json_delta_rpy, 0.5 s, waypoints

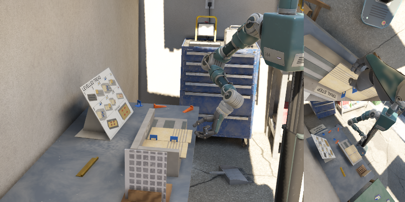R 343 -178 107, 89 -36 -28, -22 18 -96, 19, tips 15 30 124, 23 64 125, 6 64 125, -10 40 66, -22 39 60. Base. Camera 1114 1320 809, -32 -89 -32, -94 34 1

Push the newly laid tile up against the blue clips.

{"arm": {"position": {"x": -10.6, "y": 11.3, "z": -13.6}, "rotation": {"roll": -6.6, "pitch": -8.7, "yaw": 13.8}, "thumb": {"thumb_x": -0.2, "thumb_y": -0.1, "thumb_z": 0.0}, "ring": {"ring_x": 0.0, "ring_y": 0.0, "ring_z": 0.1}, "little": {"little_x": 0.4, "little_y": 0.1, "little_z": -0.7}}, "base": {"forward": 0.1, "left": 0.0, "turn_left": 0.0}}
